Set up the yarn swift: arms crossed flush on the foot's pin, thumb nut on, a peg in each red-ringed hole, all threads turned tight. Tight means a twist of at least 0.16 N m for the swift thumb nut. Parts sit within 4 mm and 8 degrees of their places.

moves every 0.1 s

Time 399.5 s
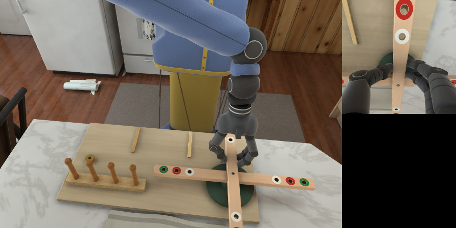C546 R547668366502598481599496490026t500476675i515525677m485525677e450540405

R501510501e501502499
R502507500t500517494i500485496m500484495
Rt500506498i500495498m500495498
R501501501t500499500i500501500m500501500
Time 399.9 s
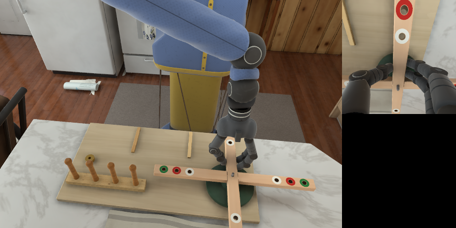C546 R547671366502598481599496490027t500476675i515525677m485525677e450542404

Rt500498500i500502500m500502500
hold
hold
hold
hold
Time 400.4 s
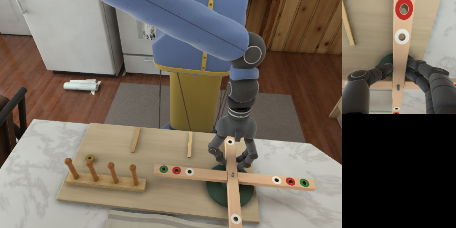C546 R547671366502598481599496490031t500474675i515527677m485527677e450542404

R501487501t500498500i500502500m500502500
R500473501t500497500e495480512
R496465501500499500500t500498500e490475516
R489465502501497500500t500497500i500502500m500502500e483477517
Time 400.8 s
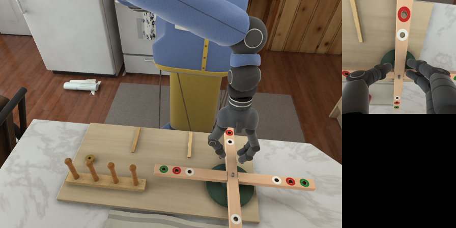C546 R545659366502598481599496491035t500471675i515529677m485529677e448535408

R477464503501494501500t500497501e473477520
R467463503502493501500t500497501i500502500m500502500e466476524
R462464504502492501500i500502501m500501501
R460467504502492501500t500498501
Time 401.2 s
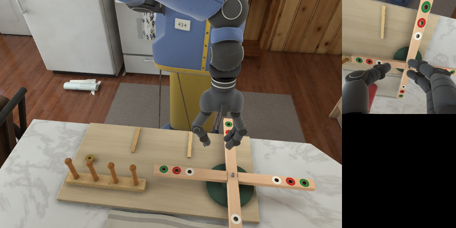C546 R531644367503598483600497502040t500468676i515531678m485531678e434526417

R456472504502493502500
R453478504502493502500e461486528
R451483504503491502500e461488529
R449488505503490502500e461492528
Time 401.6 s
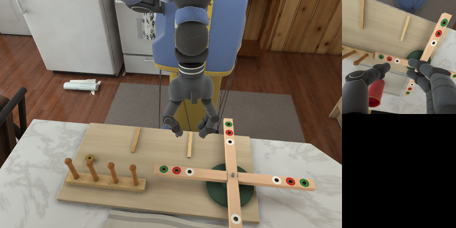C546 R510635369503599487599498514042t500467677i515532678m485531678e417521429

R448492505502491502500e461496527
R448495505502491502500e463498527
R447498505502491502500e465500526
R447500505503491502500e466502526
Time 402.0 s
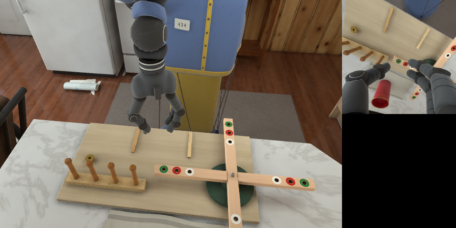C546 R487633371504599490596499527042t500467677i515532678m485531678e400521440

R448503505503492502500e468504525
R448505505502492502500e470505524
R449509505502491502500e471506523
R449513505502490502500e474507520
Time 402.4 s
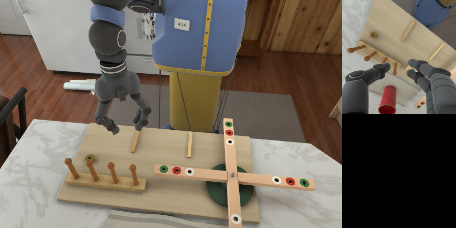C546 R465636373503600494592500540042t500467677i515532678m485531678e386524450

R451519505502491502500e475511517
R454524504502492502500e477513514
R458531504502492502500e480516510
R461536504502492502500e482517507
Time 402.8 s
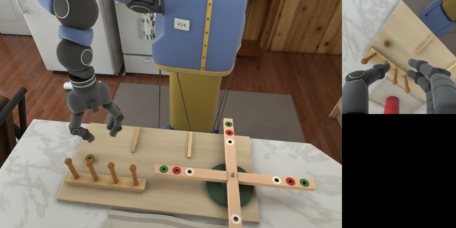C546 R445647374502600497586499551042t500467677i515532678m485531678e376530456

R465540504501492502500
R468541503501492502500
R472542503501492502500e480533497
R477539503501493502500e481534496
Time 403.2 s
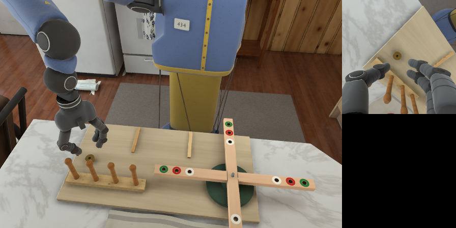C546 R432664375501600500579500561042t500467677i515532678m485531678e368541456

R485534502e489524496
R494525501500499501500
R500513502
R501504501
